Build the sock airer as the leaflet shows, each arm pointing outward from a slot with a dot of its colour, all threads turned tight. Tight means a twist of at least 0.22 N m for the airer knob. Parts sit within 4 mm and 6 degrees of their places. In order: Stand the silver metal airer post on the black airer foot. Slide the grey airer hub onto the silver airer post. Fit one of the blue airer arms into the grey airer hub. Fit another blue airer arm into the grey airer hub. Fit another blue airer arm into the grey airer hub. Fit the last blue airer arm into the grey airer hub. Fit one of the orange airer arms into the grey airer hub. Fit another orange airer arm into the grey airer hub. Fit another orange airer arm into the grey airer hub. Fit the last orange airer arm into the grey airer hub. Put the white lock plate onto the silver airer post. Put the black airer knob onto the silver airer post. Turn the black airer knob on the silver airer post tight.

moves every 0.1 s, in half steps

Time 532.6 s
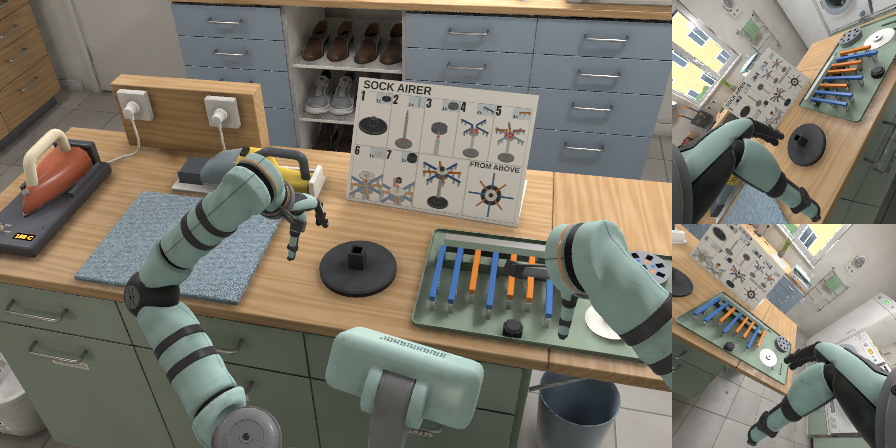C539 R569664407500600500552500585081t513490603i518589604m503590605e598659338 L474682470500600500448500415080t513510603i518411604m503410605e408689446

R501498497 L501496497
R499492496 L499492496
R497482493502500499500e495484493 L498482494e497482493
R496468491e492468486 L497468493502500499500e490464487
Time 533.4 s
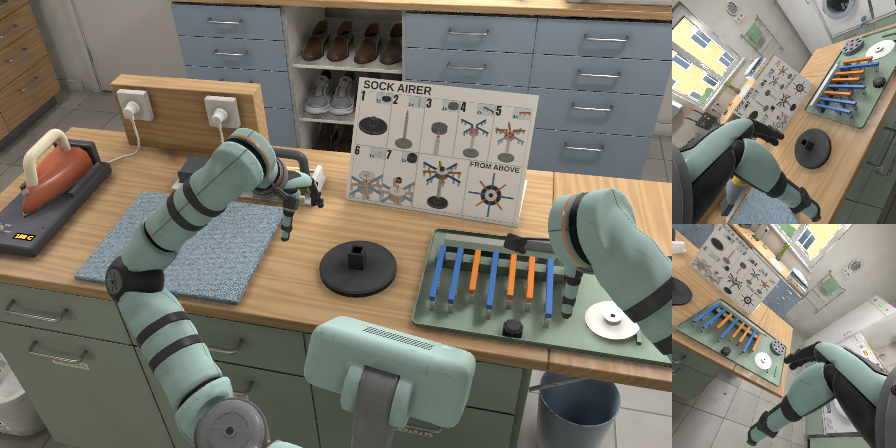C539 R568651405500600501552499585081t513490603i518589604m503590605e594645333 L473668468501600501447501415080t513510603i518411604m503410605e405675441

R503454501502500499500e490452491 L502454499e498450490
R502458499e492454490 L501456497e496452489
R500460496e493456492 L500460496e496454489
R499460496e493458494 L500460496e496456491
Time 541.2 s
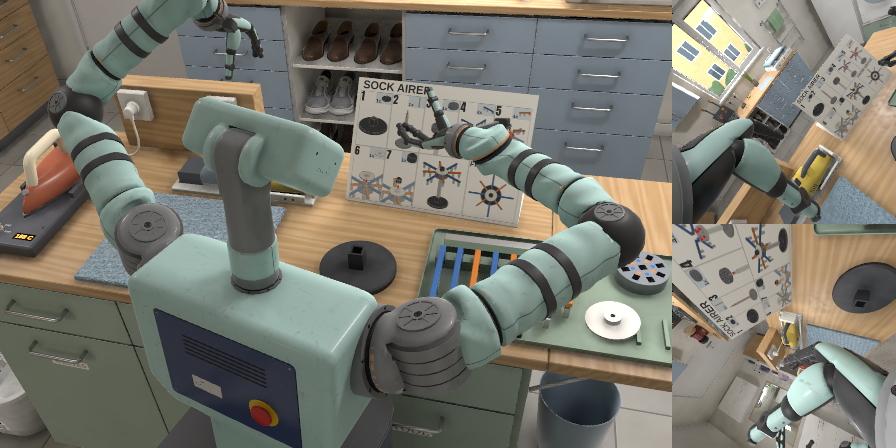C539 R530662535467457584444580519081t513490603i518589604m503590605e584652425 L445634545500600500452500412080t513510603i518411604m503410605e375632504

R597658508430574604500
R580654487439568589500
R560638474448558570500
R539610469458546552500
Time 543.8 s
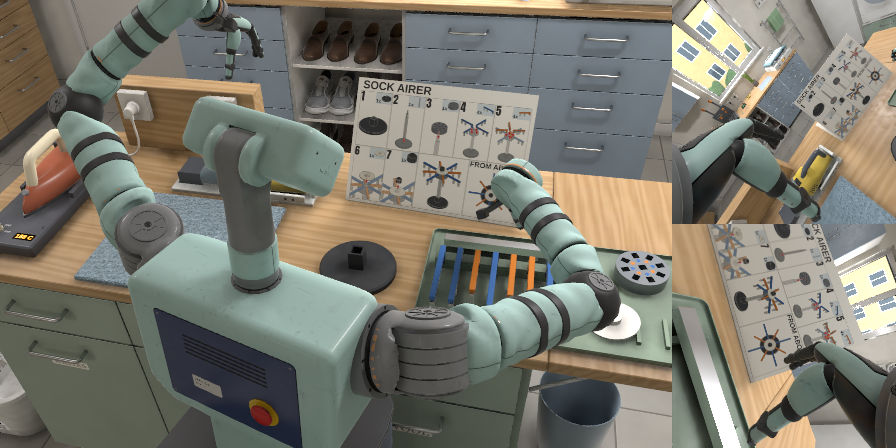C539 R578718526524596511502488599081t513490603i518589604m503590605e581682425 L445634545500600500452500412080t513510603i518411604m503410605e375631504

R508524466480560567500e488524511
R500514478488536539500e493514507
R498504489494516516500e494506506
R499498496
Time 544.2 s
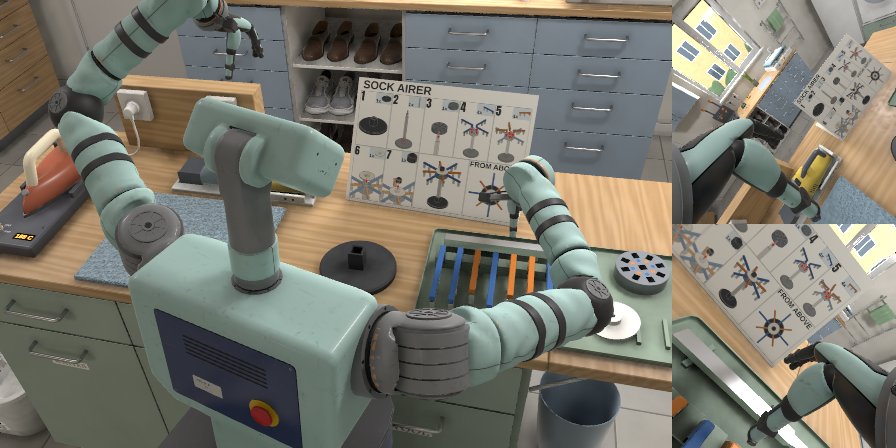C539 R578721522499600500526501596081t513490603i518589604m503590605e580685426 L445634545500600500452500412080t513510603i518411604m503410605e376632504

hold
hold
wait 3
R498506497t500505501i500495501m500494500
R499514496t500511501i500489501m500489500
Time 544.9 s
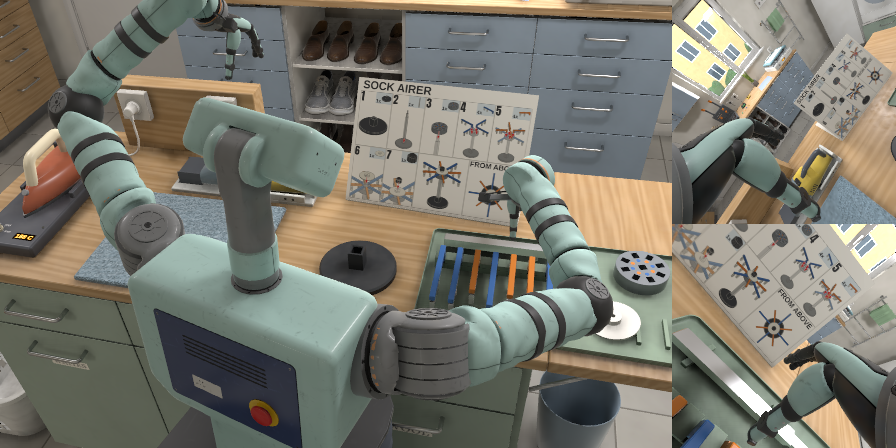C539 R578722522500600500526500597081t513491604i518588605m503588605e580686426 L445634545500600500452500412080t513510603i518411604m503410605e376632504

R499518496502498499500t500511501i500488501m500488500
R499518496t500512500i500489500m500488500
R499518496t500511500i500489500m500488500
R501518497t500512500i500489500m500488500
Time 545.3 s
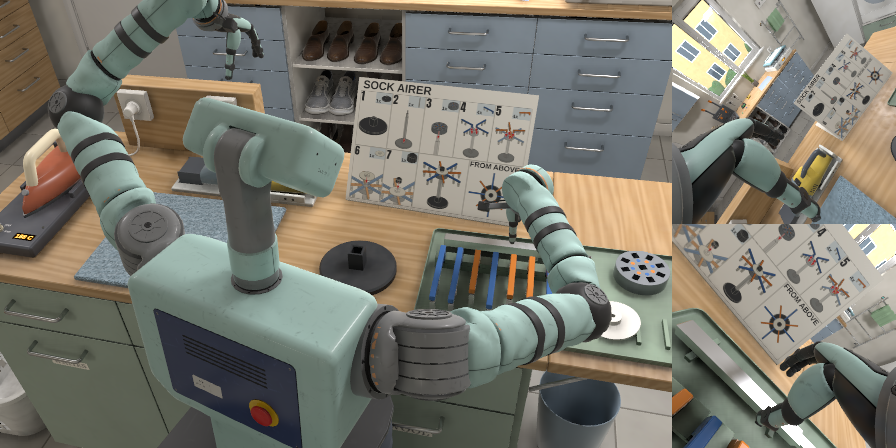C539 R578727522500600500525500597054t513506605i518572606m503573605e579688425 L445634545500600500452500412080t513510603i518411604m503410605e376632504

R501518497t500512500i500489500m500488500
R501518497t500505500i500498500m500499500
R501516497t501515498i500491499m500496499
R499516498t500502500i500497500m500497500
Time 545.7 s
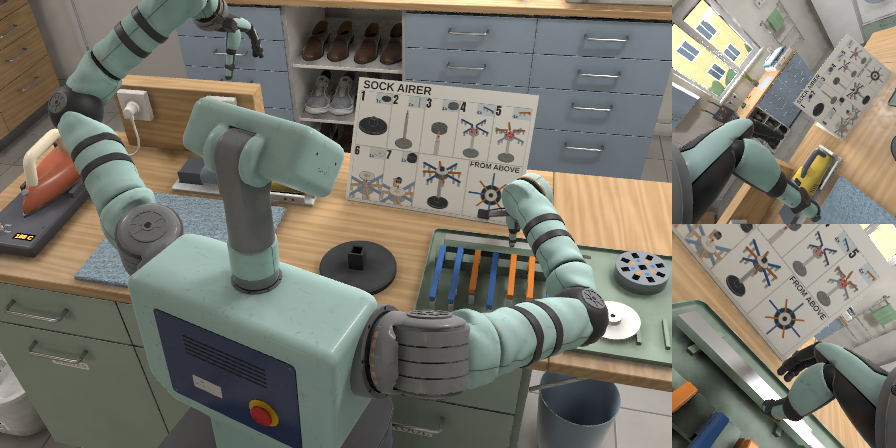C539 R578731522500600500525500597034t513517604i518563606m503565605e579690425 L445634545500600500452500412080t513510603i518411604m503410605e376632504

R499516498t500505499i500494499m500496499
R498516497t499497500i500501500m500498500
R499516496
R501516497
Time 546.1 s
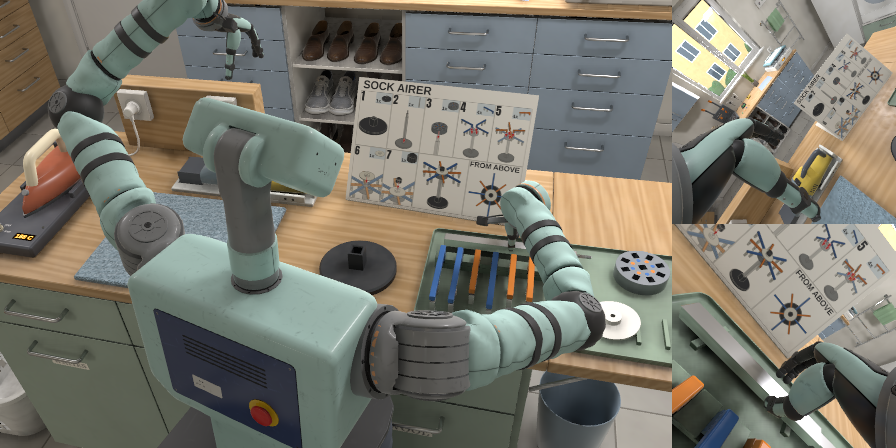C539 R578736522500600500525500597029t513519604i518560605m504561605e578692425 L445634545500600500452500412080t513510603i518411604m503410605e376632504

R501516497
R499514498
R499506498
hold
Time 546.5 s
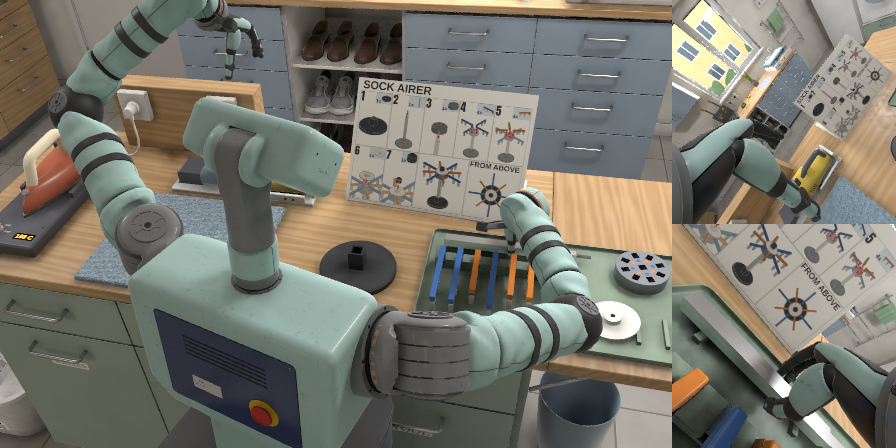C539 R578739522500600500525500597030t512518604i518561605m504560605e577694425 L445634545500600500452500412080t513510603i518411604m503410605e376632504

R501498497
hold
Rt500502500i500498500m500498500
Rt500504500i500495500m500496500
Rm500496500
Rt500503500i500495500m500496500
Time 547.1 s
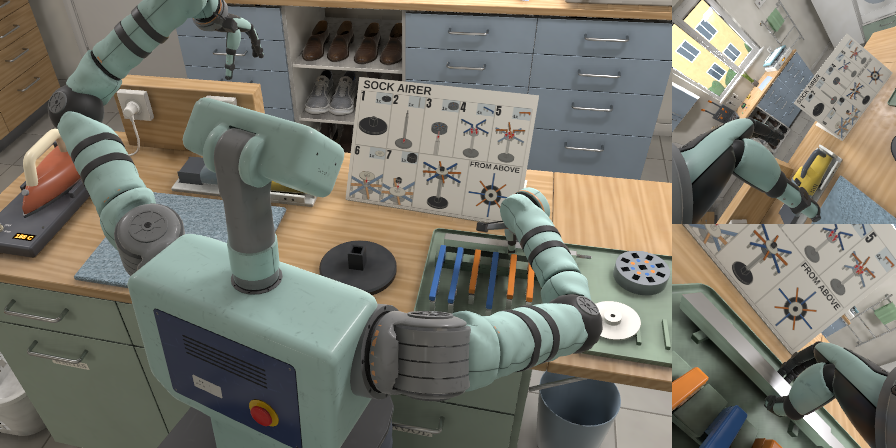C539 R578739522500600500525500597023t512521604i518557605m504557605e577694425 L445634545500600500452500412080t513510603i518411604m503410605e376632504

Rt500503500i500495500m500496500
Rm500496500
Rt500503500
Rt501510498i500493498m500498499
Rt502522492i499485494m500494497
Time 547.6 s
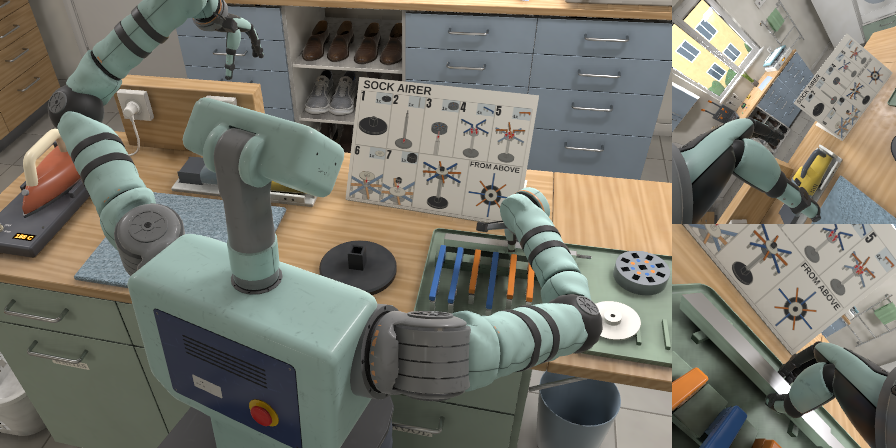C539 R578739522500600500525500597016t513524604i518552605m504553605e577694425 L445634545500600500452500412080t513510603i518411604m503410605e376632504

Rt504530487i499480491m500491496
Rt503527488i499481492
Rt503527488i499480491m500491496
Rt503525489i499481492
Rt503523491i499483493m501492497
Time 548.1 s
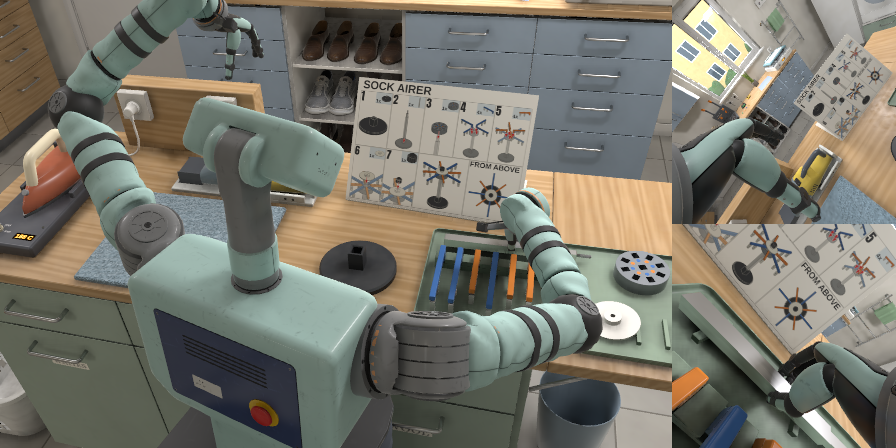C539 R578739522500600500525500597014t513525604i520552605m503553604e577694425 L445634545500600500452500412080t513510603i518411604m503410605e376632504

Rt502520492i498485494m501493497
R499492498t502518494i498488495m501494498 L499498498t500498501i500502501m500503500
R499478498t502516495i500488496m500495498 L493506504501508494500t500492501i500508501m500508500
R498456497t502515495i500489496 L487516513499516488500t500489501i500511501m500512500
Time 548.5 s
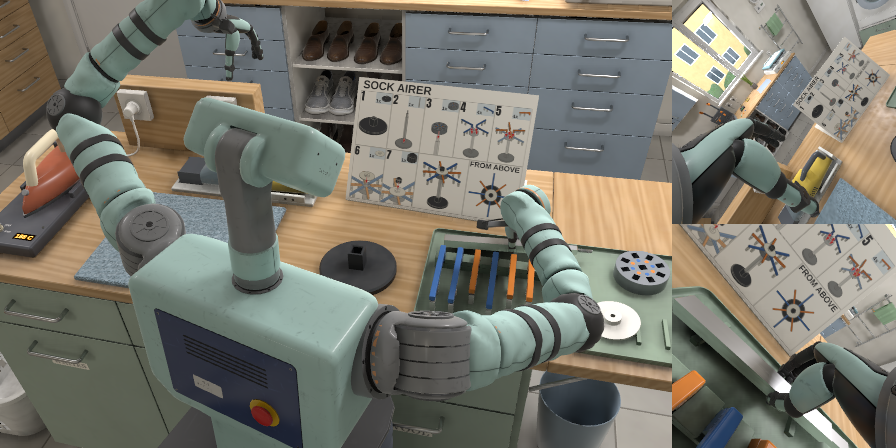C539 R578736522500600500525500597015t512525604i518552605m504553605e577693425 L444635546503600500448502414076t513505604i518417606m503416605e374633503

R491428494502498496500 L479528523499526484500t500487500i500512500m500512500
R483408489506492491500 L472536531499532477500t500489500i500511500m500512500
R464408483513482479500t502517495i499488496 L467542537498538472500t500496500i500502500m500502500
R447414475518476469500t502518494i499487495m500494498 L466546542500542471500t500484499i500510499m500507499
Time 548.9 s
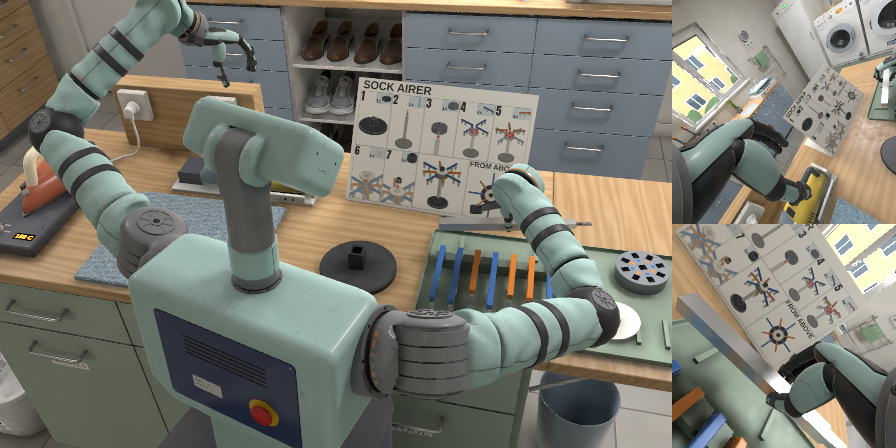C539 R573718519512599508516490598015t512525604i518552605m503553605e581687422 L439644554520598496429512431054t513494605i518427606m503427605e365640499

R442422471518472466500t502519493 L465550545501544468500t500497500i500503500m500503500
R442430471518470466500 L466550547501544468500t500487499i500508500m500505500
R443434473520470465500 L468548546502542470500t500504500i500498500m500500501
R443436473520470465500 L471546543501540473500e529566543
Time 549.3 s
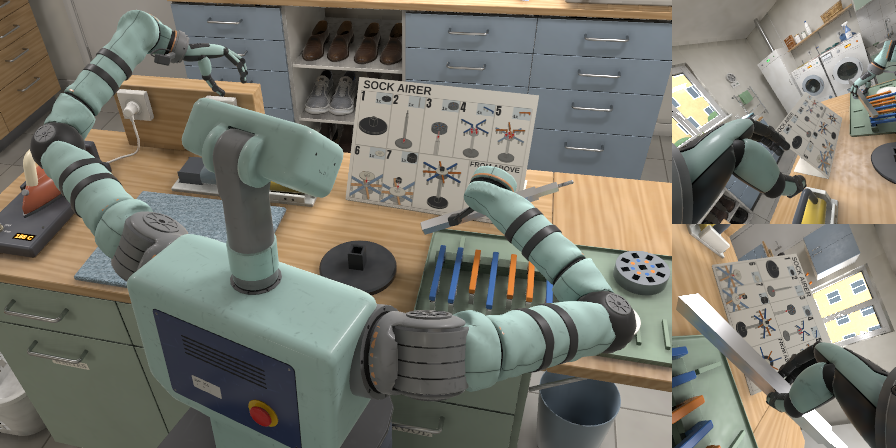C539 R561703514533590528490474596015t512525604i518552605m503553605e585684417 L432655564540591486415531456042t513486604i518433605m503431605e363648500

R441440472520470465500 L477538534502534477500m500499500e543578550
R440446475519470463500 L481532525501526483500e549574544
R435454478519472463500 L487524516501520487500e551562540
R433454482522470464500 L491514511501516490500e546536529
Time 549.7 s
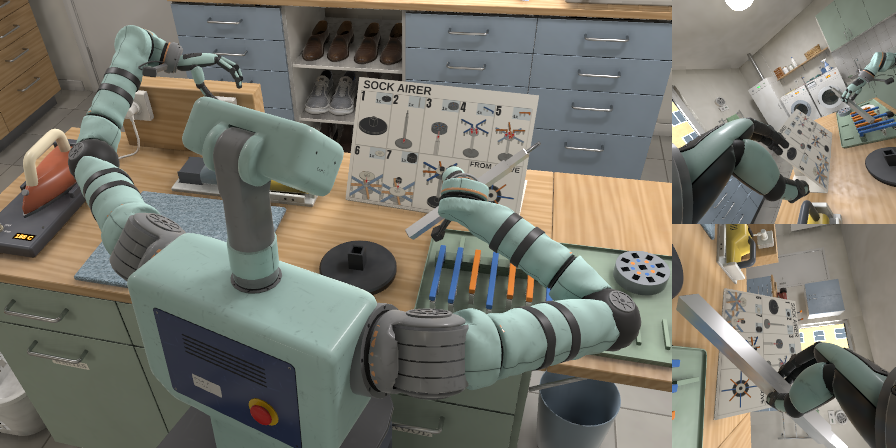C539 R548692510548573549461467586015t512525604i518552605m503553605e586682416 L428662570549584478414543473047t513491604i518430605m503430605e372663509

R431464483520470465500t502518494 L498510504e531520518
R430468489520470465500 Le516504509
R426474494520470465500 L501496494
R423482496520472465500
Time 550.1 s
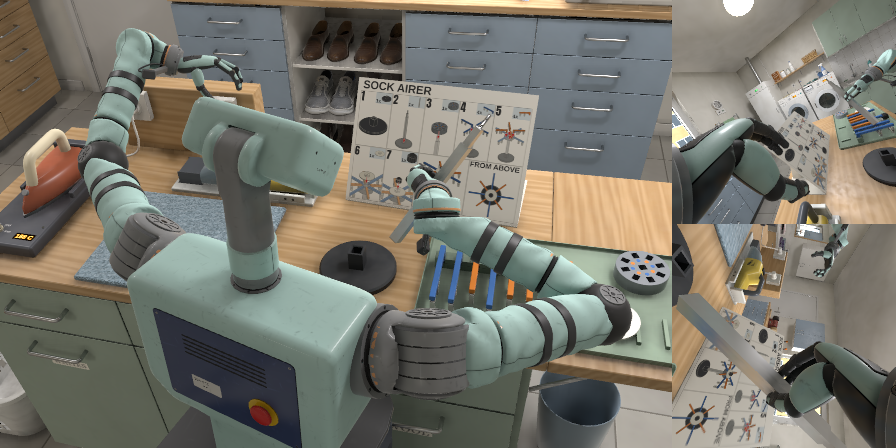C539 R532685509551550570435469569015t512525604i518552605m503552605e584683419 L427663571549584477414544475047t513491604i518430605m503430605e375665511

R421490500520472465500
R420494503520470465500e482504534
R418498507521470467500t502517494i499488496m501495498e481502537
R416500508520470465500 L502496496
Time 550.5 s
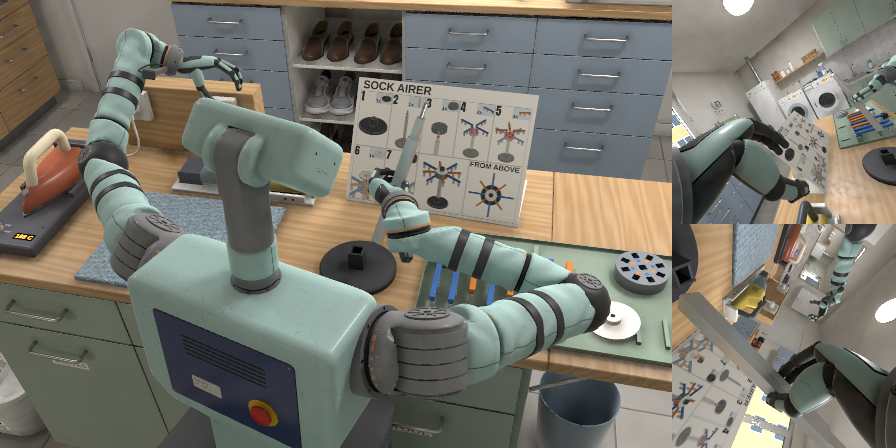C539 R513684511543524587415480548015t513525604i517552605m504552605e579685427 L427663571549584477414544475047t513491604i518430605m503430605e375666511

R418502507520470465500
R421504507519472468500
R432514507517476472500
R448526506513480477500
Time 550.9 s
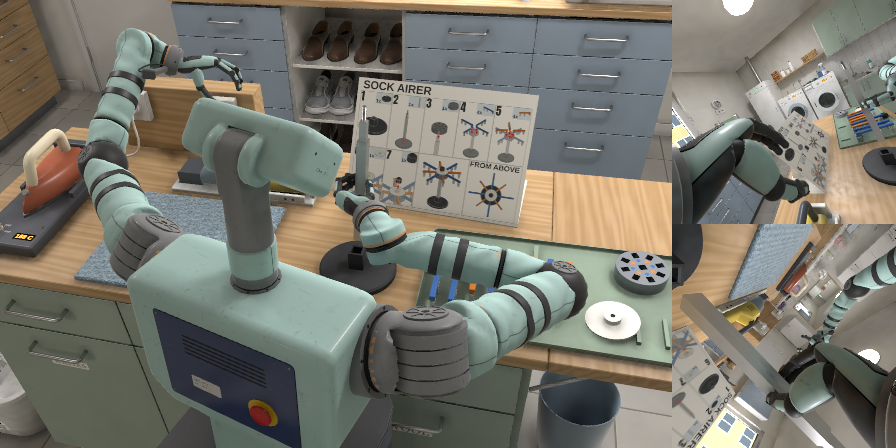C539 R496686514529502596404496529015t513525604i517552605m504552605e573686435 L427663571549584477414544475047t513491604i518430605m503430605e375666511

R471530503506488487500
R489528498501494494500
R498516497
hold
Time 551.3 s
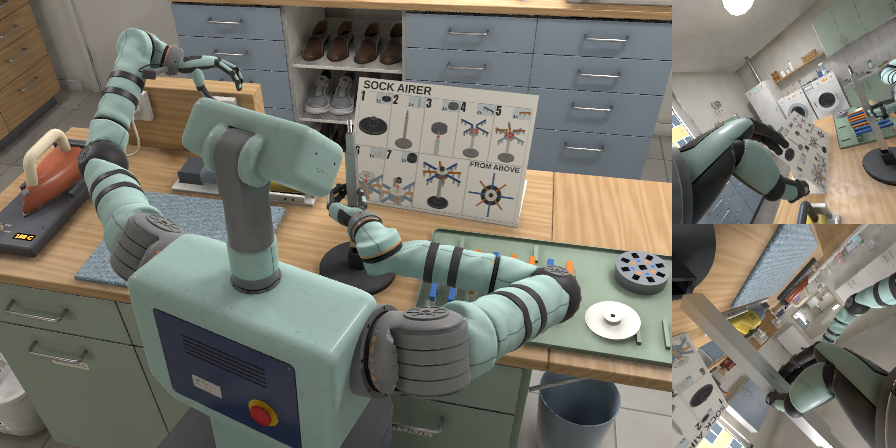C539 R493691514525500597403500525015t513525604i517552605m504552605e572689436 L428663571549584477414544475047t513491604i518430605m503430605e375666511

hold
hold
hold
hold
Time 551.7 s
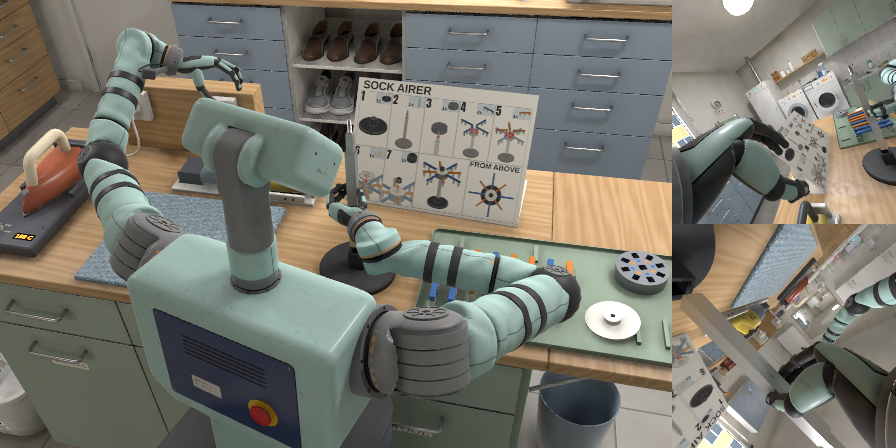C539 R493691514525500597403500525015t513525604i517552605m504552605e572689436 L427663571549584477414544475047t513491604i518430605m503430605e375666511

hold
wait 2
Rt500517495
hold
L500494493
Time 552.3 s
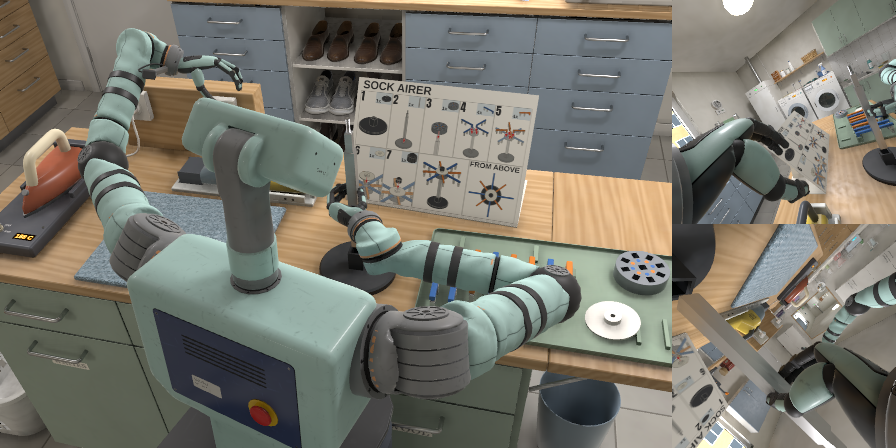C539 R493691514525500597403500525015t512525604i517552605m504552605e572689436 L427663571549584477414544475047t513491604i518430605m503430605e375666511

Rt501516495 L502492492
Ri500489496m500496499
Rt501515495
Ri500490496
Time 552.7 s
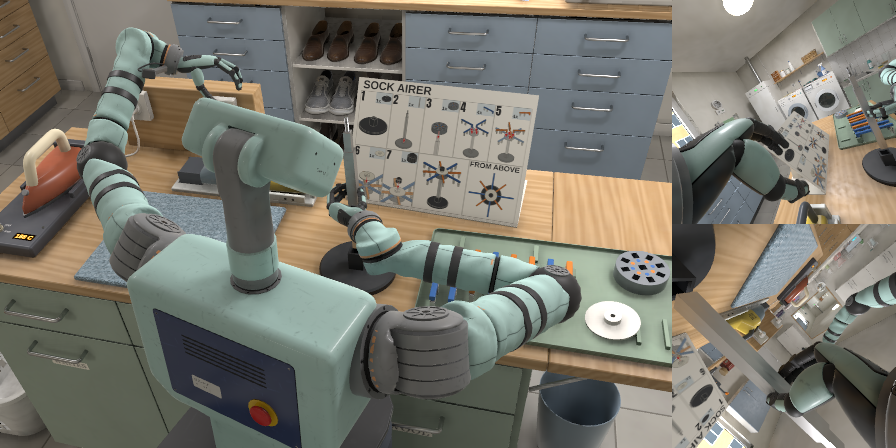C539 R493691514525500597403500525015t512525604i518552605m504553605e572689436 L428662570549584477414544475047t513491604i518430605m503430605e375665511

hold
R502504499501500502500e498500501
R500514500501502504500t501516495i499489496m500495498
R500518500t502517494i499488496m500494498
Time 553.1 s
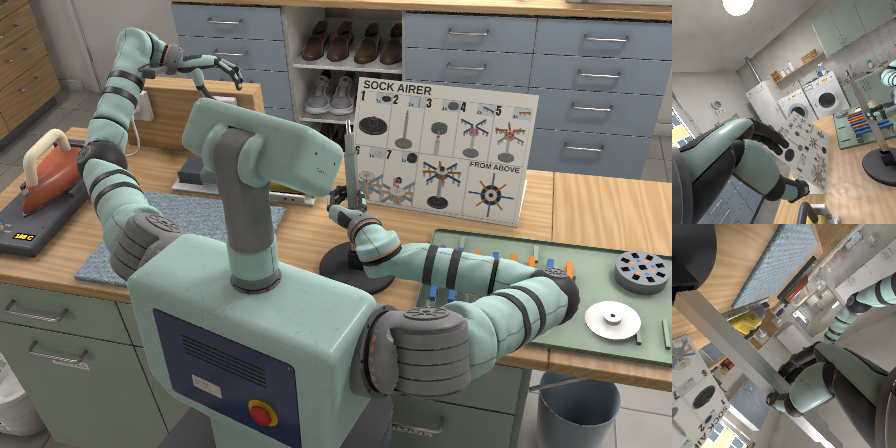C539 R493693515526500597403498526015t512525604i518552605m504553605e571690436 L428662570549584477414544475047t513491604i518430605m503430605e375665511

R501518497
R501520497
R501526497
R502534496
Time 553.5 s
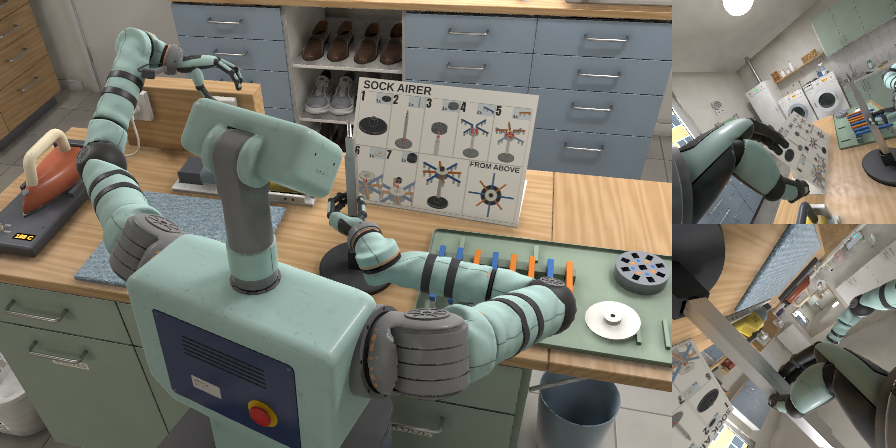C539 R493698515526500597403498526015t509525604i517552605m504553605e570694434 L427662570549584477414544475047t513491604i518430605m503430605e375665511

R502538496
R502538499t506516495
R501532497
R501522494
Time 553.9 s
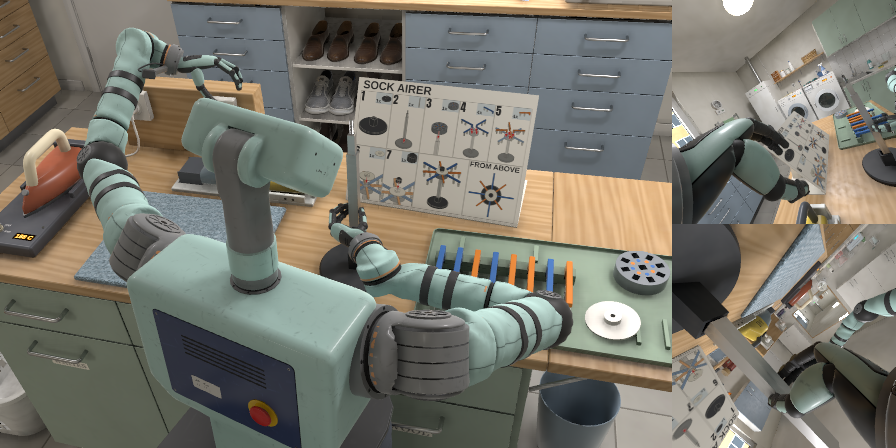C539 R493705515526500597403498526015t510525604i517552605m504553605e569699432 L428662570549584477414544475047t513491604i518430605m503430605e375665511

Rt506515496i500489497m500495498
hold
R501504497t506514496i500490497
Rt506512497i499491497m500496499
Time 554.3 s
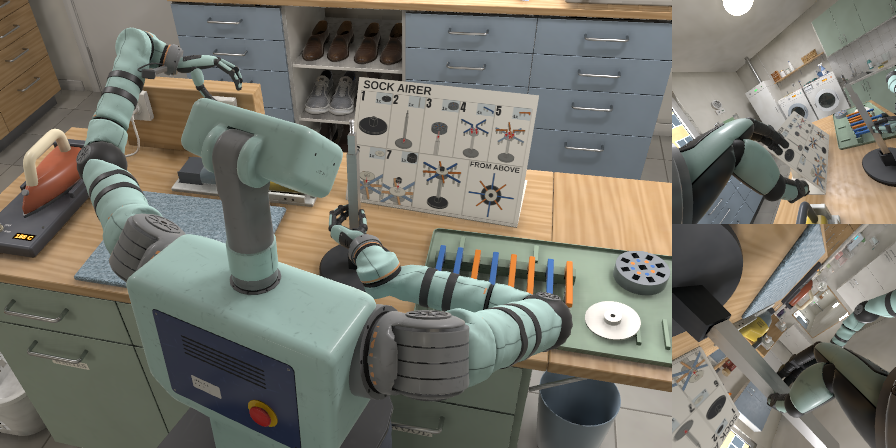C539 R493705515526500597403498526015t511524604i518552606m503553605e569700432 L428662570549584477414544475047t513491604i518430605m503430605e375665511

Rt506511497i499492497m500497498
Rt505510497i499493497
hold
Rt504512497i500492498
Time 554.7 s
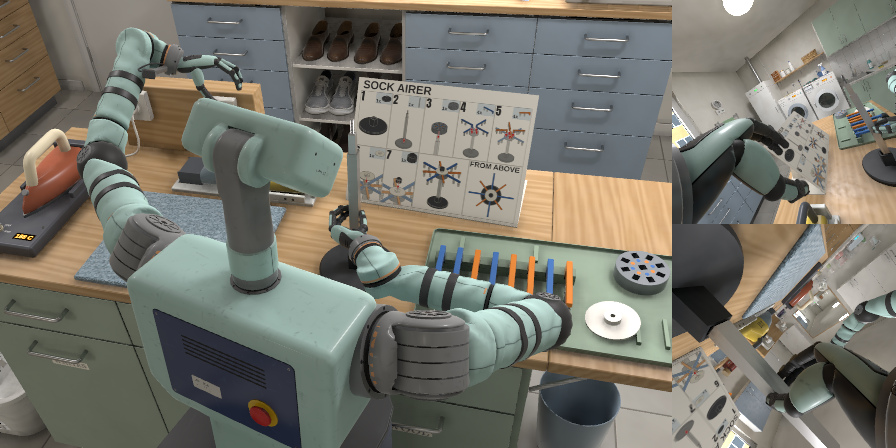C539 R493706515526500597403498526016t513524604i517552605m503553605e569700432 L428662570549584477414544475047t513491604i518430605m503430605e375665511

Rt504518494i500488496m500495498
Rt504523491i500485494m501493497
Rt504521492
hold
Rt504520493m500493498
R502496496i499486495
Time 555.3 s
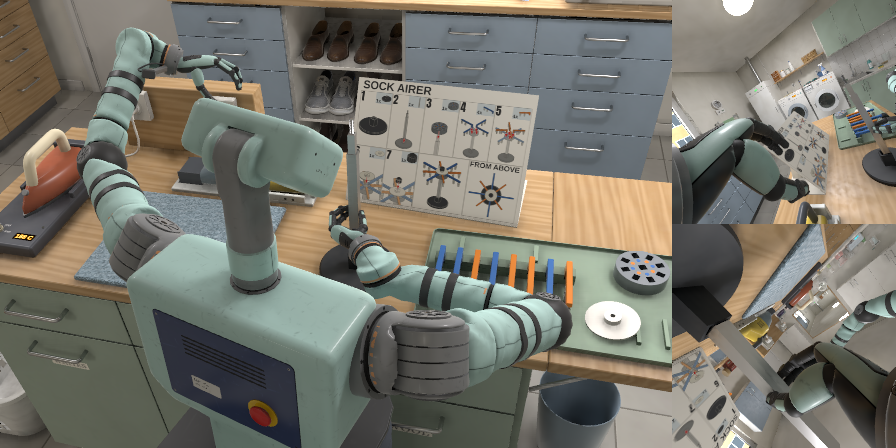C539 R493705515526500597403498526015t513525604i518552605m504553605e569700432 L428662570549584477414544475047t513491604i518430605m503430605e375665511

R502490496t504519494i499487495
R501486497t503517495i499488496m500494498
R501484497t501516495i499489496m500495498
R499486496t500514496i499490497m500497499
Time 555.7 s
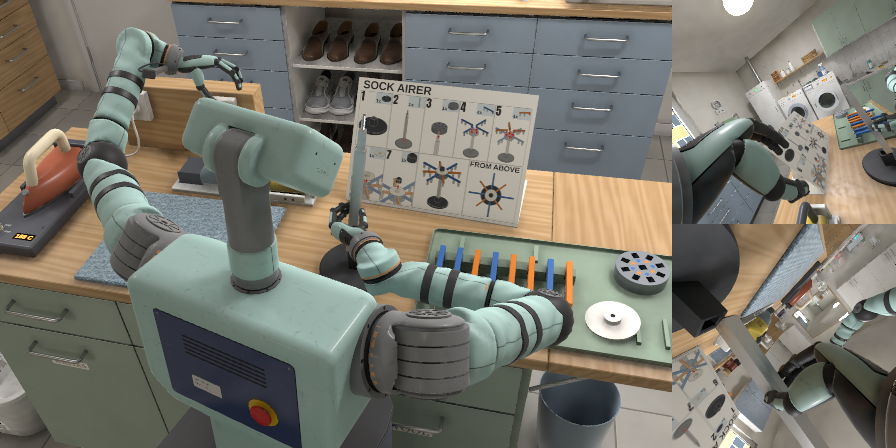C539 R494703515526500597403498526015t515524604i518552605m503552605e569699432 L428662570549584477414544475047t513491604i518430605m503430605e375665511

Rt499513496
Rt499512496i500491497
Rm500498499
Rt499511497
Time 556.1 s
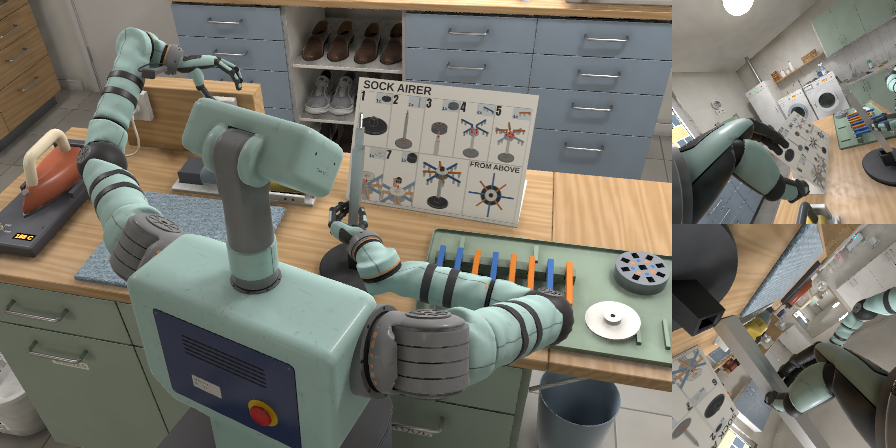C539 R493703515526500597403498526016t514524604i518552605m503552605e569698432 L428662570549584477414544475047t513491604i518430605m503430605e375665511

Rt499513496m500497498
Rt500516495i499489496m500495498
Rt500517495i499488496
Rt500518494
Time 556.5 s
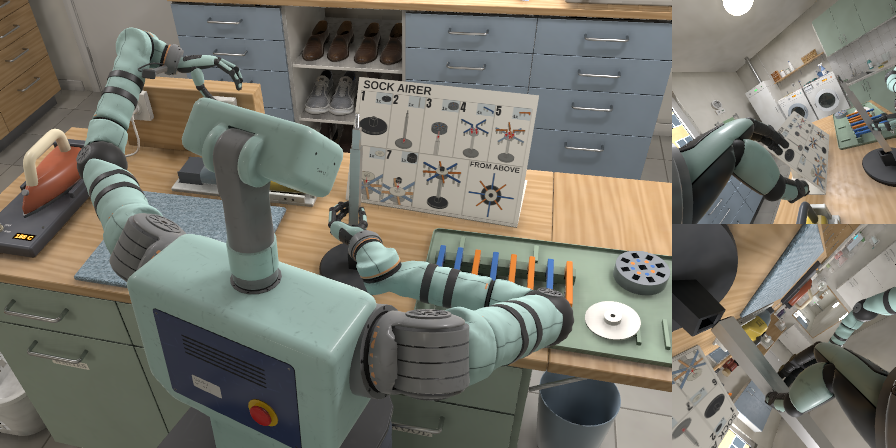C539 R493703515526500597403498526015t514524604i518552605m503552605e569698432 L428662570549584477414544475047t513491604i518430605m503430605e375665511

hold
Rt500517495
Rt500516495
hold
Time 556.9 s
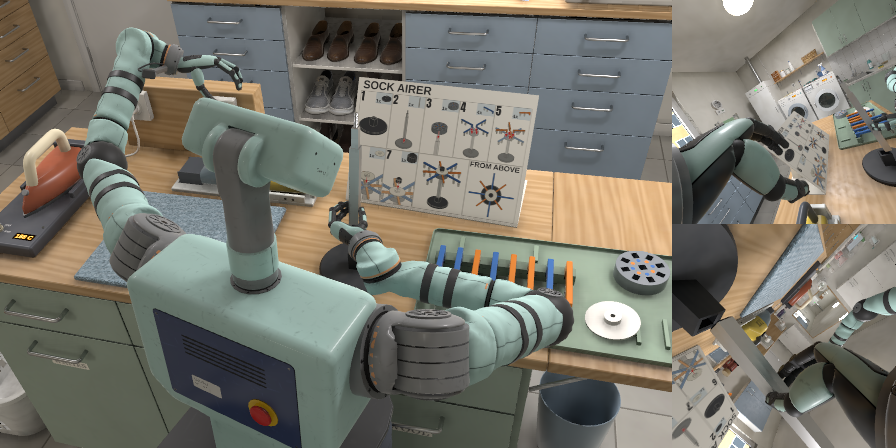C539 R493703515526500597403498526015t513524604i518552605m503552605e569698432 L428662570549584477414544475047t513491604i518430605m503430605e375665511

R501496497502500499500t500514496i500490497
R501498494507498496500m500496499e500498500
R501502494511498495500t500513496i499491497e501504494
R501504494514498493500t500512496
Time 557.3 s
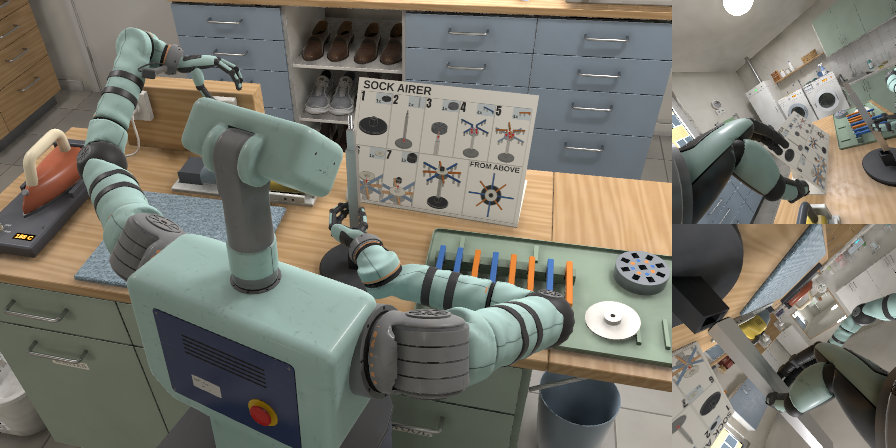C539 R493704514525494597403500525016t513524604i518552606m503553606e569699432 L428662570549584477414544475047t513491604i518430605m503430605e375665511

R500504493516498492500t500511497i499492497
R501504494513498494500m501496498
R499508496508498497500t500512496
R501512497t500514496i500491497
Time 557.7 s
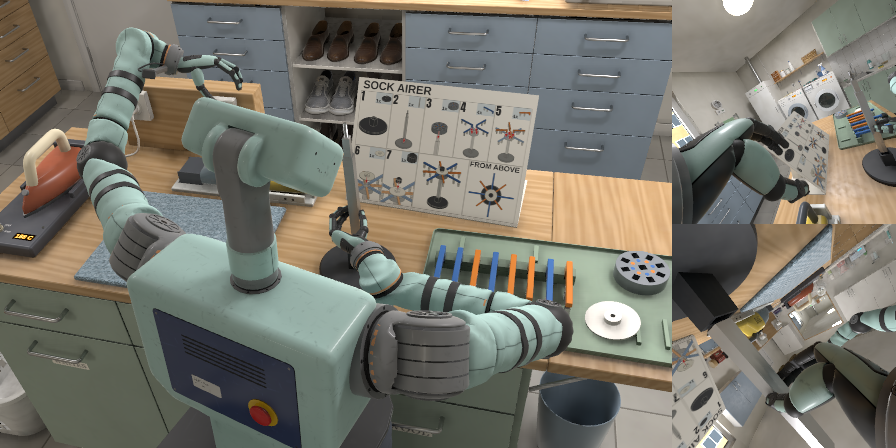C539 R493705514523485596403501523016t513524604i518551605m504552605e569702430 L428662570549584477414544475047t513491604i518430605m503430605e375665511

R501514497t500516495i500490497m500496498
R501514497t502518494i499489496m500494498
R502510496
Rt506517495
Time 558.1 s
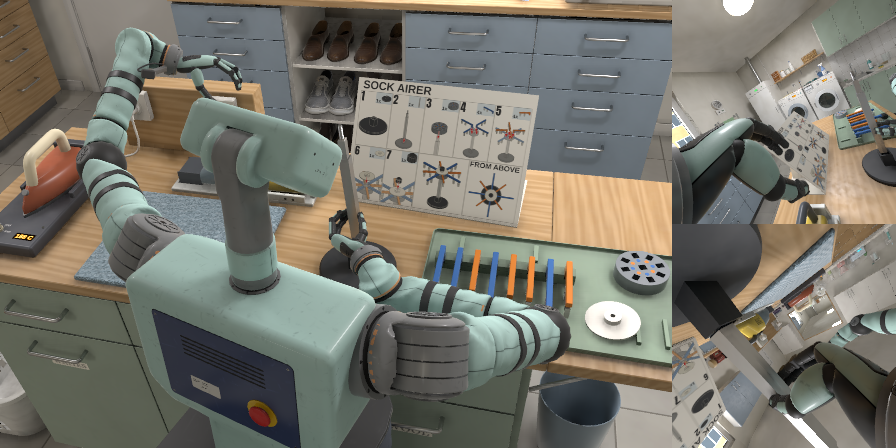C539 R493707514523485596403501523015t508525604i517552605m504553605e568704429 L427662570549584477414544475047t513491604i518430605m503430605e375665511

R503504498t507516495
hold
Rt507514496i500490496m500495497
Ri500490497m500495498
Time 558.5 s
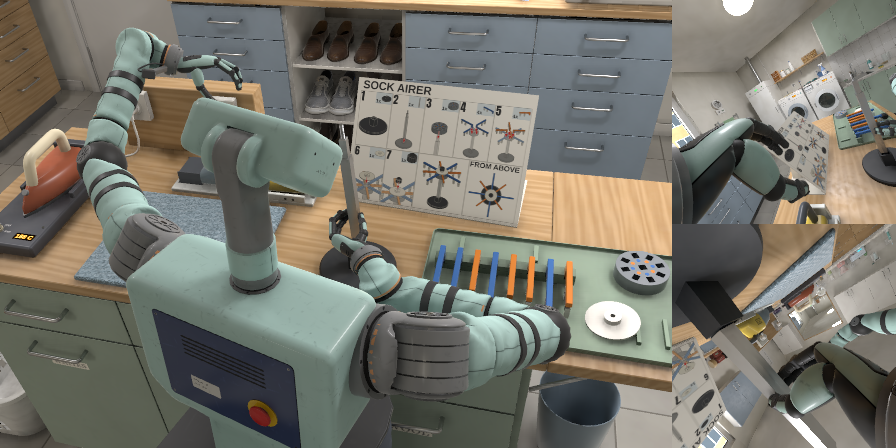C539 R493707514523485596403501523015t510525604i517552605m504553605e568704429 L428662570549584477414544475047t513491604i518430605m503430605e375665511

Rt507514496
Rt507516496m500494498
Rt506515496
Rt505514496
Rt505512497i500491497m500495498
